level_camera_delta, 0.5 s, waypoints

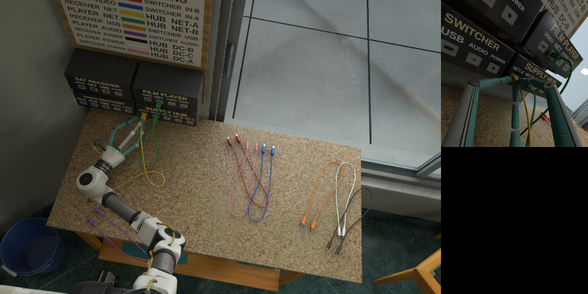R -204 1241 705, 49 -2 87, 87 -4 -49, 13, tips 0 -15 199, 7 9 200, -10 9 201. Base. Camera 1419, 8 89 44, 100 -8 0

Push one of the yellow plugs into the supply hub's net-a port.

R502499506501499501487t500500500i498493499m505493498 B500500500
